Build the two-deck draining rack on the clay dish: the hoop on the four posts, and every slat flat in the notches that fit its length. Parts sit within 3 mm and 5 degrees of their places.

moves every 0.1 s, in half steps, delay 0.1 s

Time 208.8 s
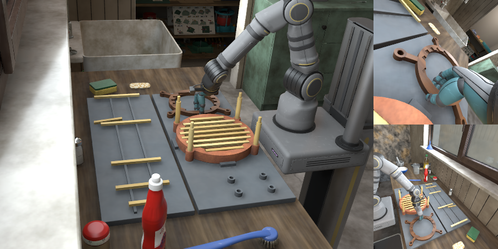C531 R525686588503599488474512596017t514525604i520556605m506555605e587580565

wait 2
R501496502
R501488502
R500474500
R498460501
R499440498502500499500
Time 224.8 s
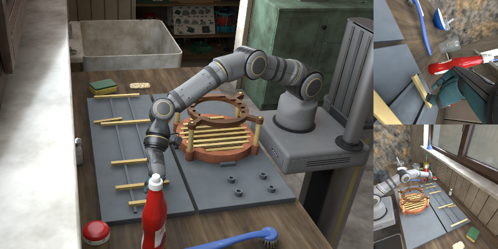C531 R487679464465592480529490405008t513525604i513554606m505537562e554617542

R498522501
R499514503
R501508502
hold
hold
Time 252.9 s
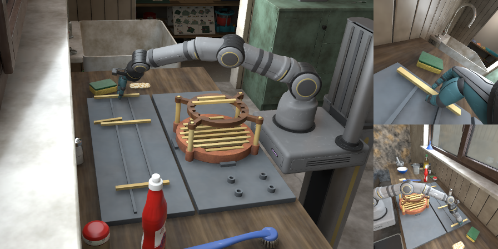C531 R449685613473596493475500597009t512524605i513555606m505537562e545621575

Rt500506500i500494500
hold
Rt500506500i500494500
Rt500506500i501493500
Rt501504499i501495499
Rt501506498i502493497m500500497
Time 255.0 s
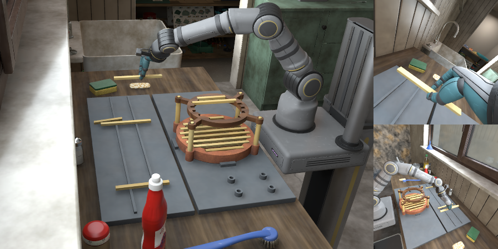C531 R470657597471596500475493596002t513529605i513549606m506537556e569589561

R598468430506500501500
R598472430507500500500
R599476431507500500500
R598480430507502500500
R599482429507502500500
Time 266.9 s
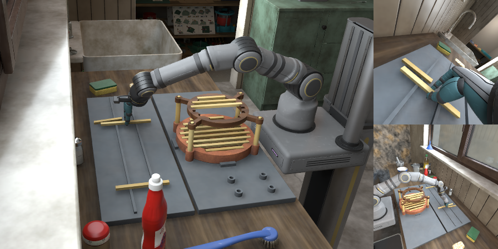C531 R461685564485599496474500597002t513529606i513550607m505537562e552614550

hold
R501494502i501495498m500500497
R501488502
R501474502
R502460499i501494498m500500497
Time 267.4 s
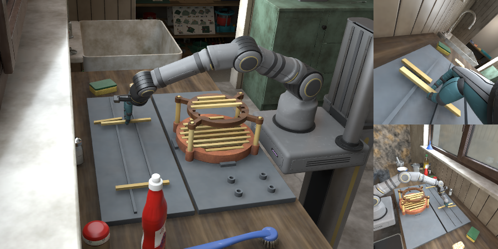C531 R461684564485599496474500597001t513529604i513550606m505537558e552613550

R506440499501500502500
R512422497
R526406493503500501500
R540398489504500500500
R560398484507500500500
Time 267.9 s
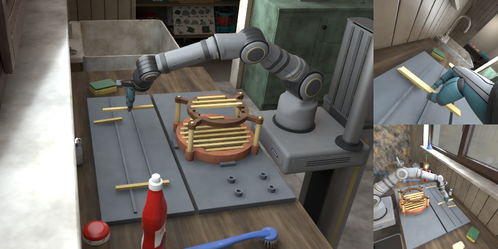C531 R463671563484599497474499597002t513529604i513549606m505537556e556606550

R574404480508500502500
R588418476508502502500
R599430474508502502500t502506498
R606444469510502501500
R610454469510500501500
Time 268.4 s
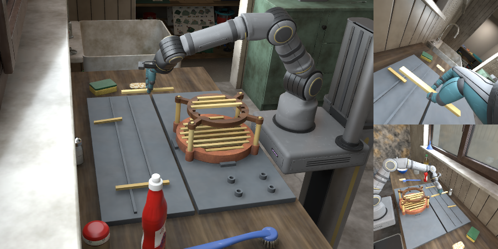C531 R482649558482598503475493596001t513529604i513549606m505537555e572590550

R615464469510500501500
R616474468510502501500
R618484466510502501500
R620492465510502501500
R620502465510502501500
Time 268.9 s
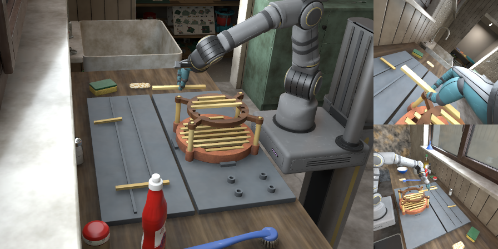C531 R505643552481598509475486596001t514529604i513549606m505537555e591580556

R618510466510502501500
R610520469511500503500
R598530472510500501500
R576536478507502500500
R552538484504502500500
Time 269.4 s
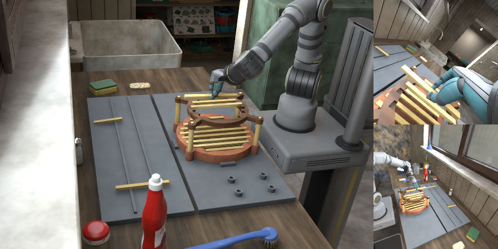C531 R532646544479596517476478594001t514529604i513549606m505537555e600577564

R528534492
R512524497
hold
R500504500
hold
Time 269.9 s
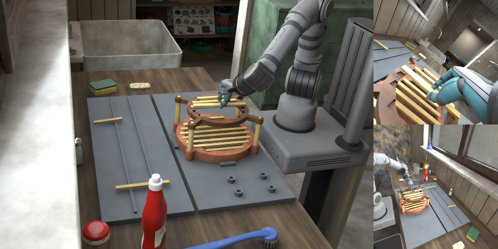C531 R537652543479596519476476594001t514529604i513549606m505537555e601577563

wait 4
R497500502
hold
hold
hold
Rt500506499m499498500
hold
hold
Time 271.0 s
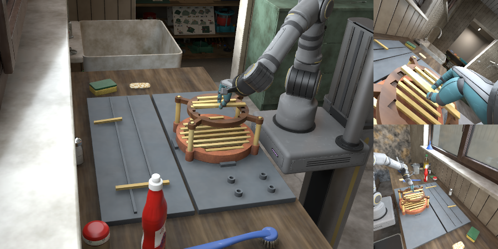C531 R537652543479596519476477594001t514529604i513549606m505537556e600577563

Rm500499499
hold
hold
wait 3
R499506503502498499500
R499512503502498496500
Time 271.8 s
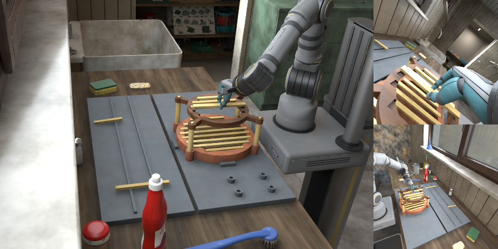C531 R537652543479596519476477594001t514529605i513549606m505535555e600577563

R498514501
R498512501
hold
R500504500
R499504498
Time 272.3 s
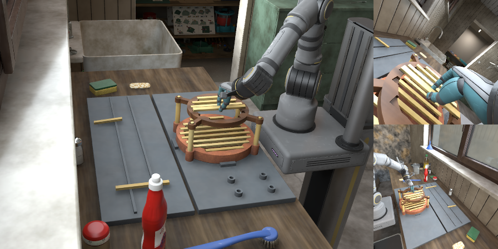C531 R537655543480596520475476594001t514529605i513549606m505535555e600577561

hold
R498502501492500498500
R498502504483500496500
R498502508475500494500
R496504509472498494500
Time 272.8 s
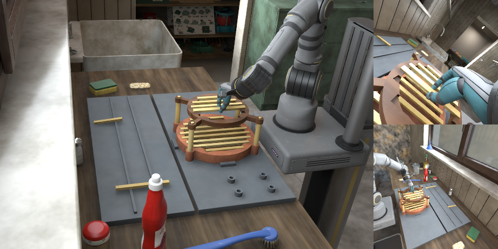C531 R537655542482597514475482595000t514529605i513549606m505535555e600577563

R497502507
R498500504491500496500
hold
hold
hold
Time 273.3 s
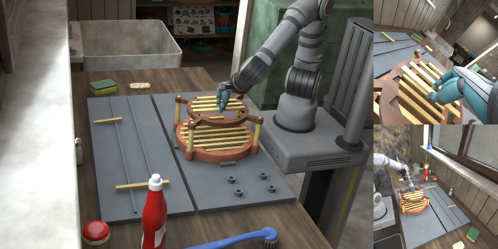C531 R537656543485599503474493596000t514529605i513549606m505535555e602576568

Rt500503499i500497499
Rt501500500i500499500
Rt500499500i500501500
Rt500498500i500502500
Rt500498500i500502500
Rt500498500i500503500
Ri500502500m500500502
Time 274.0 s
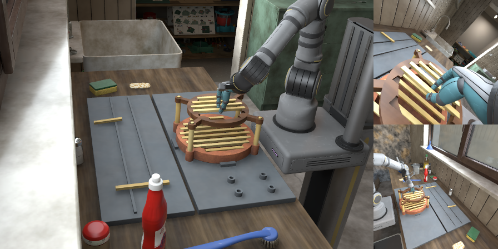C531 R537656543485599503474493596003t514527605i513551606m505535555e602576568

hold
Rt499500500m500501504
hold
hold
Rm501500502
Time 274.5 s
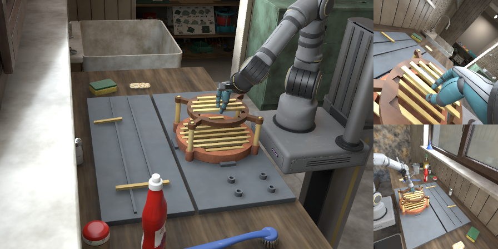C531 R537656543485599503474493596006t513525605i513554606m505535559e602576568

R498496501
R498494501m500500502
R498488501
R498478501
R493468493498500501500m500501501
R479458478497500502500
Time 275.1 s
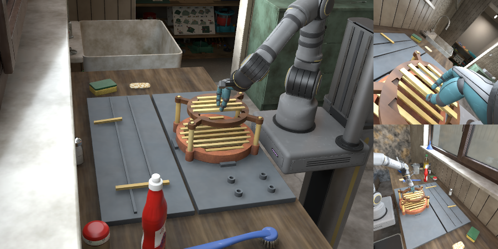C531 R537653543484599503474493596006t513525605i513554606m505535561e602576568

R459460453494500506500m500501501
R437472426491498508500m500501501
R422488409487498510500
R414502400487498510500
R413514399487498510500
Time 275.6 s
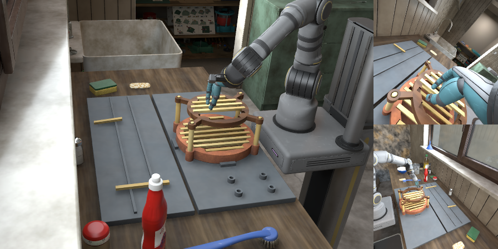C531 R526647529480598497474497597007t513525605i513554606m505537562e598578560

R413524399489498509500
R413530399487498510500
R414536400490498511500
R417544401490498511500
R419552404489498509500
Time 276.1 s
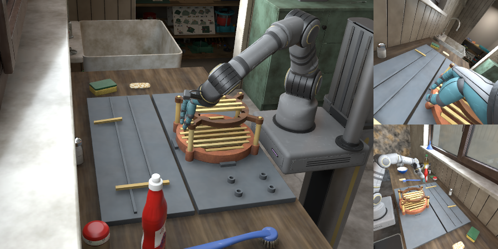C531 R509651508474596491473502596007t513525605i513554606m505537562e586588540

R421560408487496510500
R424570413487496510500
R434576424487496510500
R446580440491498508500
R462574458493498507500
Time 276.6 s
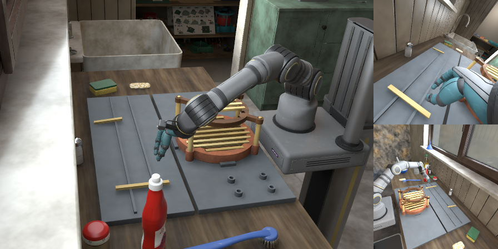C531 R491667486467593482471508595007t513525605i513554606m505537562e573609526

R475562475
R488544489
R495526496
R497514499
hold
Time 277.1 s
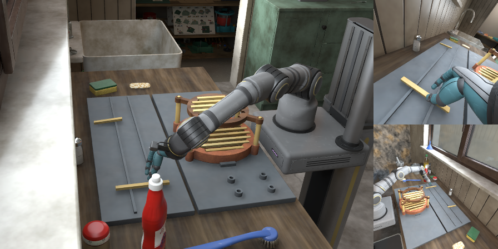C531 R487677482465592480470509595007t513525605i513554606m505537562e568623523

hold
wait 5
R502498503
hold
hold
hold
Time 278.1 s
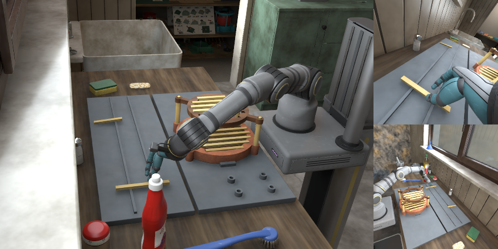C531 R487678482465592480470510595007t513525605i513554606m505537562e568623522

R498512504t500498500i499501500
R497524507
R499532506
R500530504
R499522503
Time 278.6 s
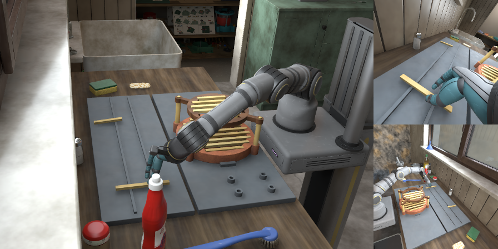C531 R487681482465592480470510595009t512524605i513554606m505537562e568624522

R499516503
hold
hold
hold
hold
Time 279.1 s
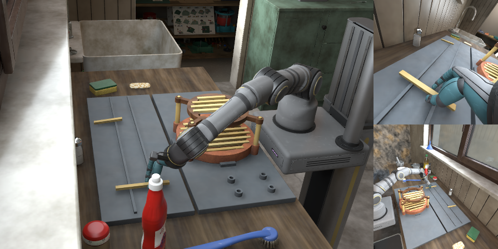C531 R487685482465592480470510595009t512524605i512555606m505537562e568625522

Rt500507500i501493500
hold
Rt500507499i501492499
Rt500503499
Rt501506498i501493498m500500499
Rt501507498i501492498m500500497
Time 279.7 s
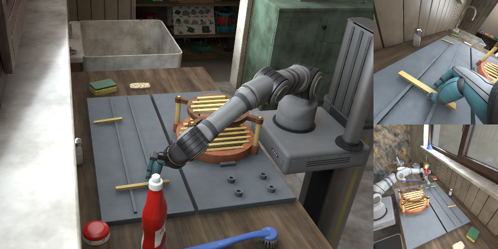C531 R487685482465592480470510595002t512528605i513549606m505537562e568625522

R499496503t501508498
R499492503m500500497
R499482503m500500497
R501468502
R503450505
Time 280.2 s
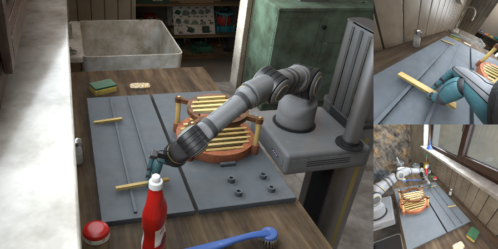C531 R487683482465592480470510595002t513529605i513549606m505537558e568624522

R509432511503500501500m500500498
R522418524506502501500
R538408538508502502500
R554408553508500502500
R567414566511500503500
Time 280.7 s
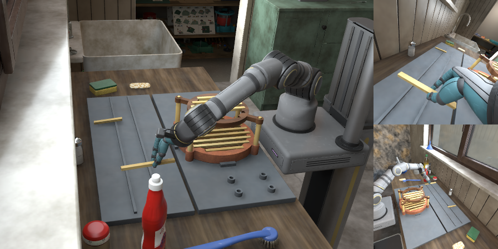C531 R490669486464592483471507595002t513529605i513549606m505537556e572613524

R579422578513502502500
R585432584513502502500e569404565
R590442588513502502500e566414576
R591452589513500502500
R592460591514500503500
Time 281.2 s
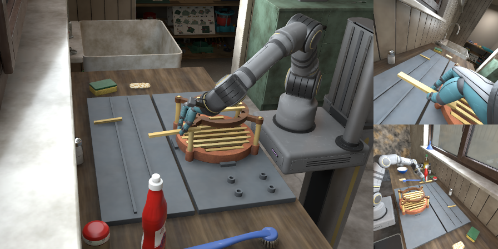C531 R507653502462592490471499596002t513529605i513549606m505537556e587590537

R593468593514502503500
R596478593514502503500
R597486595515502502500
R592496591515502502500
R582506583514502503500
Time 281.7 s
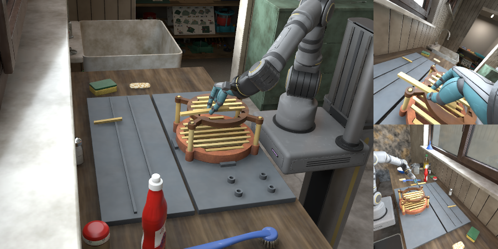C531 R530646524460591500471487595002t513529605i513549606m505537556e600578557

R568518568511502503500
R551526551508502502500
R532528532507502500500
R515524517
R504516507
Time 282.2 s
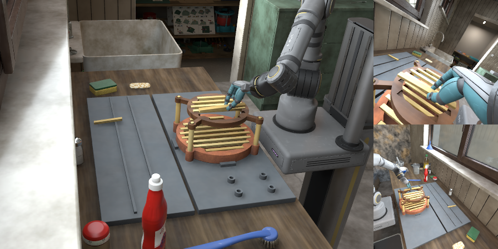C531 R543650537458590507472480594002t513529605i513549606m505537556e604576570

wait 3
R498500501
hold
hold
R497502499
hold
hold
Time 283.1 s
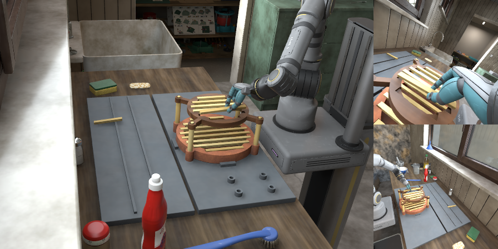C531 R543652537458590507473480594002t513529605i513549606m505537556e604576570

hold
Rt500506498i501492497m499498500
Rt500505499i501493498
Ri501494498
Rm500499499
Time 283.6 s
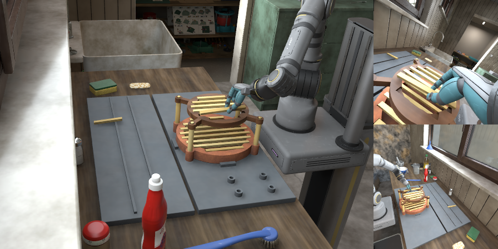C531 R543652537458590507473480594001t512528605i513548606m505535556e604576569

hold
hold
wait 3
R498498501499506503500
R498496501499512506500
R498502501499512506500
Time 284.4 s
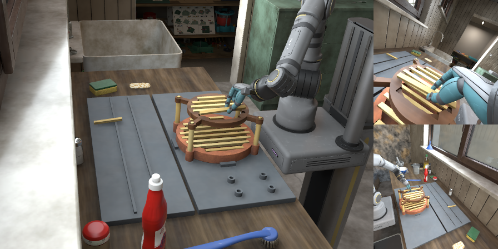C531 R543652537458590508473480594001t512528605i513548606m505535555e604576569

R498510501
R498512501
R498510501
R498506501
R498504501
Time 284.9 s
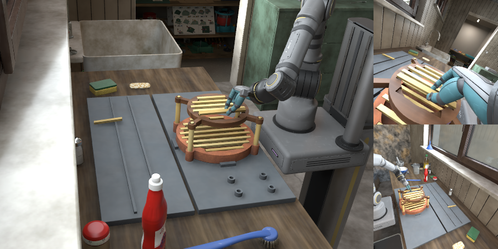C531 R543654537456589509479479596001t512528605i513548606m505535555e603576566

R500504500
R499502498497500499500
R498502501492500498500
R498502504483500496500
R497504507475500494500
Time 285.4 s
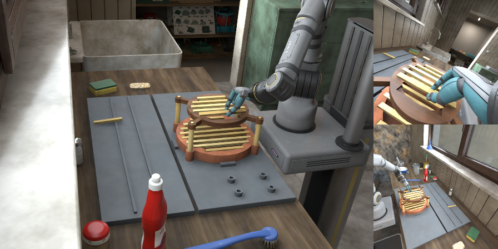C531 R543655537456590507479482596001t512528605i513548606m505535555e603576566

R496504509472500494500
R497502507480500494500
hold
hold
hold
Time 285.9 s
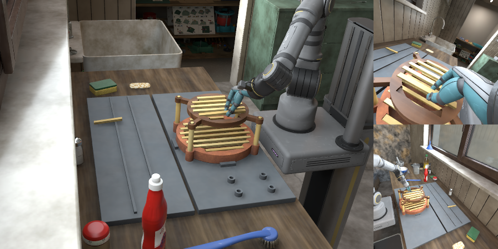C531 R543655537460591494478497598001t512528605i513548606m505535555e605576574

Rt500503499i500497499
Rt500499500i500499500
Ri500501500
Rt500498500i500502500
Rt500498500i500502500
Rt500497500i499503500
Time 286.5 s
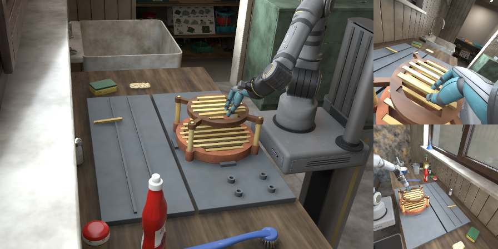C531 R543655537460591494478497598003t512526605i513549606m505535555e605576574

Ri499504500m500500502
Rt501500499i500503499
Ri500501499m500501505
Rm500501503
Rt500501500
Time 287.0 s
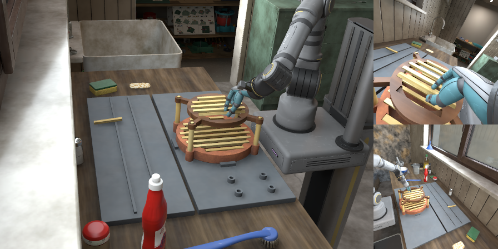C531 R543655537460591494478497598007t513525605i513553605m505535558e605576574

Rm500500502
R498496501
R498494501
R498488501m500501501
R498478501
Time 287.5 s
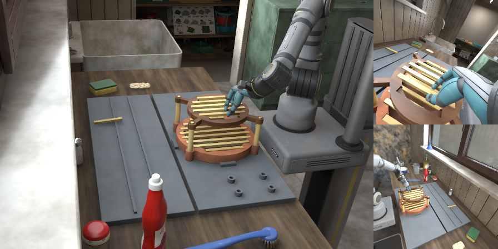C531 R543655537460591494478497598006t513525605i513553605m505535561e605576574

R487468506m500501501
R467460511499500498500m500501501
R437462520498500497500
R408470529497500495500
R388484537497500495500
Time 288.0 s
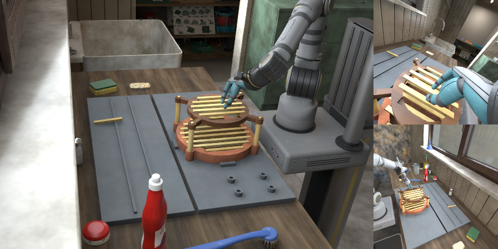C531 R538648539461592493478498598007t513525605i513553605m505536562e605576576

R379494540497500495500
R377504541497498495500
R377510541497498495500
R377516541
R376520539496500498500
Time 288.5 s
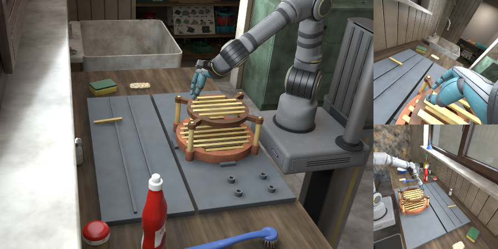C531 R513647547466594491478501598007t513525605i513553605m505536562e599577566

R378524538496500498500
R379528540495498496500e418542436
R381532539e411550447
R381536539496498498500
R382540538498500497500
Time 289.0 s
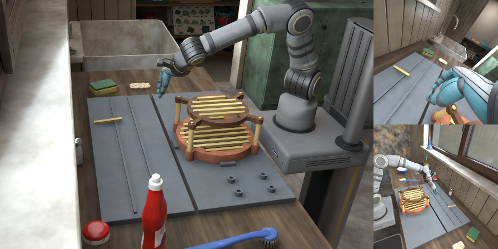C531 R487652555469594489478504597007t513525605i513553605m505536562e583584551

R384548537495500496500
R388554537495500496500
R392562534495498496500
R404570531495498496500
R420574526
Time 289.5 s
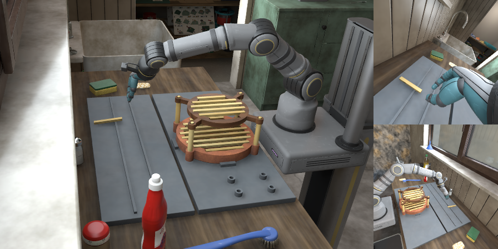C531 R464661562472595487478507597007t513525605i513553605m505536562e560602550

R442570520497500499500
R462560512497500499500
R480546505
R492528503
R498514501
